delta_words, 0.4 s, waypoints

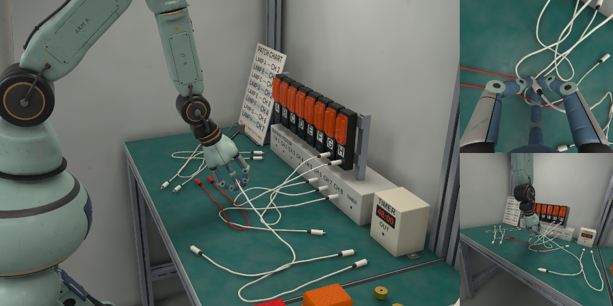R 11 604 1191, 43 90 13, 20 4 -98, 8, tips 0 -15 144, 10 4 146, -9 4 145. Base. Camera 681, -1 40 92, 100 2 0

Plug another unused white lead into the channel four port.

R right 47 down 7 away 84 tipaway 22 cw 25 tipright 8 close 2t500514492i475488482m524489483 B500500500
